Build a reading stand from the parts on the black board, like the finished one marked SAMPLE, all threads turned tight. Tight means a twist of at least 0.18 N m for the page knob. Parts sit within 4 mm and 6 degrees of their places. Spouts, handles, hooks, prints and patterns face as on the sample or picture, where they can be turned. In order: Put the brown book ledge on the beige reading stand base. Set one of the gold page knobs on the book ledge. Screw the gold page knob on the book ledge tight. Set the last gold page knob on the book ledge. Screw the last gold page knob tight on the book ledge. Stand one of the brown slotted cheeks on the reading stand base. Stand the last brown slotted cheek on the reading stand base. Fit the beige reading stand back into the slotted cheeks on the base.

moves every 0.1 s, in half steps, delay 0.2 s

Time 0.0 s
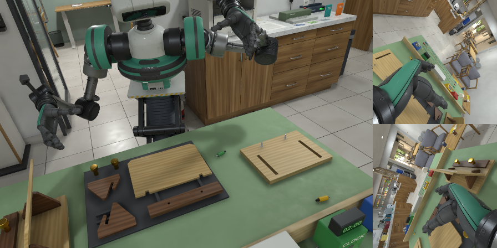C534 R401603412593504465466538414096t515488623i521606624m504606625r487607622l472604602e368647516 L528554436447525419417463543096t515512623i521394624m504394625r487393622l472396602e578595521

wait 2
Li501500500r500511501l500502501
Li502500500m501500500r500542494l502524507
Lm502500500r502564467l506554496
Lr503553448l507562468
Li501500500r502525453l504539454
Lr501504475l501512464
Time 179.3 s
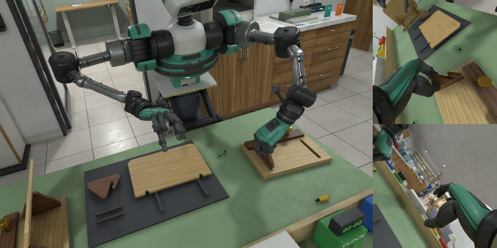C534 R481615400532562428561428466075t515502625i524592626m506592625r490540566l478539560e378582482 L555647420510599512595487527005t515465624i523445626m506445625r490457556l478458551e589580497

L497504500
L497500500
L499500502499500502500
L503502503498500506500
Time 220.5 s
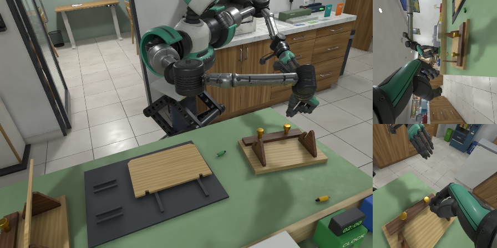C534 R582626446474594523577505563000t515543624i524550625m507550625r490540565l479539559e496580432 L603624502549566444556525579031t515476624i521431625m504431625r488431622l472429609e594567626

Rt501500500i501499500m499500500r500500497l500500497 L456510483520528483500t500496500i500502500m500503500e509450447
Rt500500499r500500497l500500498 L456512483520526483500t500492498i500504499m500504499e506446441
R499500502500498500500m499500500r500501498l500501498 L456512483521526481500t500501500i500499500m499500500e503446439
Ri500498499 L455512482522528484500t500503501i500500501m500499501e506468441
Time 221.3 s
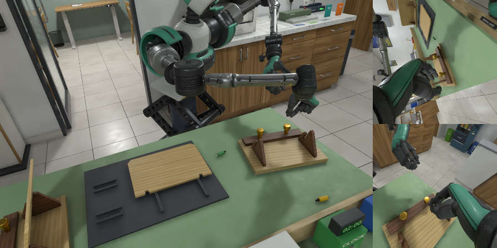C534 R582626446474594523577505564000t515541623i524550625m505550625r490541560l479541554e496580432 L585630495544572446584486552027t515474624i521432626m504432626r488432622l472430609e598551605

Rt501503500r500500501 L456510483520526483500e510502445
L456512483522526484500e502488436
Ri499498499 L456512483520526486500e495482429
Rm501499499 L456512483519526484500
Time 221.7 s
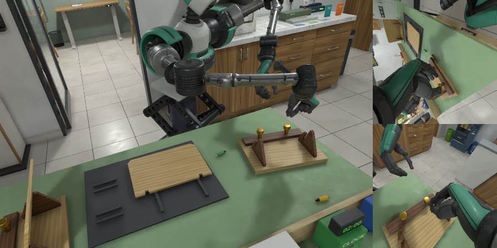C534 R582626446474594523577505564000t515541623i524550625m505550625r490541560l478541554e496580432 L576633492544574449590469531027t515474625i521432625m504432626r488432622l472430609e601553594

Rm501498499 L456510483520528483500
L456512483520526483500
L456512483520526483500
L456512483520526483500
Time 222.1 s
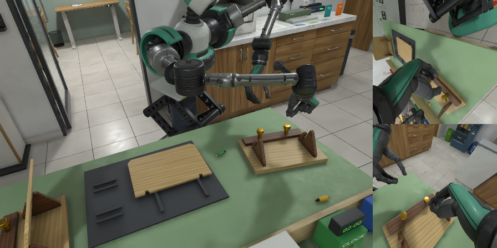C534 R582626446474594523577505564000t516542624i524550625m506550625r490541561l478541555e496580432 L566635489543576451589455507027t515474625i521432625m504432626r488432622l472430609e599549579

L456512483522526484500
L455512482522526484500e468494424
L456512483520526483500e459492425
L456512483520526483500
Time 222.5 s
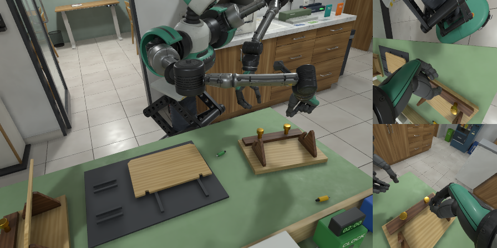C534 R582626446474594523577505564000t516542624i524550625m507550625r490541561l478541555e496580432 L557638485543578455581445483027t515474625i521432625m504432626r488432622l472430609e594548563

L455512485520526483500
L458510485517524486500
L466508487516522487500
L477506493511514491500e482520466
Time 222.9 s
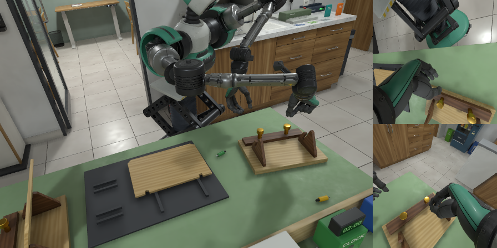C534 R582626446474594523577505564000t516542624i524550625m507550625r490541561l478541555e496580432 L548641482545579458568440459027t515474625i521432625m504432626r488432622l472430609e585548548

L489502498e495514485
L498500499e500504497
Le500500500
hold
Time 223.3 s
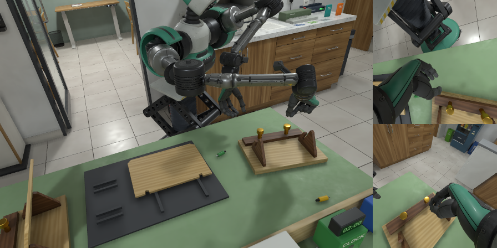C534 R582626446474594523577505564000t516542624i524550625m507550625r490541561l478541555e496580432 L542642480545579460559439447027t515474625i521432625m504432626r488432622l472430609e581551540

B499498497
B498492486
B495485471
B492477457
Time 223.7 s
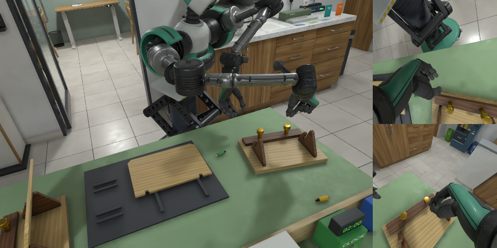C534 R582626445474594523577505564000t516542624i524550625m507550625r490541561l478541555e495580432 L542642480545579459559439447027t515474625i521432625m504432626r488432622l472430609e581551540

B490470445
B488465436
B486462429
B485461426
